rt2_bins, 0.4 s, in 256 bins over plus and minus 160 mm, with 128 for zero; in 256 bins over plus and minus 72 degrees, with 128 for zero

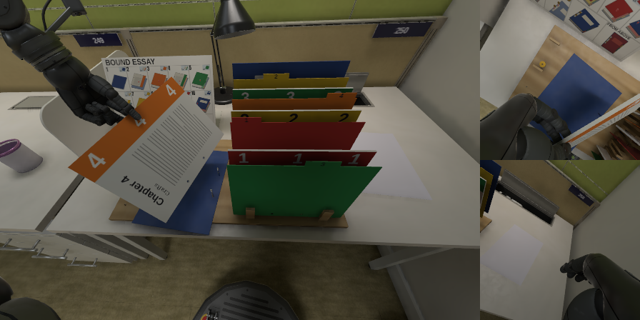R 370 -478 384, 0 0 -100, 100 0 0, 96, tips 15 -12 123, 21 106 124, 4 106 125, -13 107 122, -28 104 102. L 424 324 273, -6 -82 -57, -17 -56 81, 1, tips 15 -38 124, 24 -54 125, 6 -54 124, -10 -43 56, -22 -42 51. Base. Head 13 40. Camera 164 19 497, 62 17 -76, 22 -98 -4

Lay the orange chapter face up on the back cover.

0 128 128 128 128 128 128 0 128 128 128 128 128 128 128 128 128 128 128 128 128 128 128 130 134 95 105 139 143 255 129 127 127 128 128 128 128 128 128 128 128 128 128 128 128 128 128 128 128 128
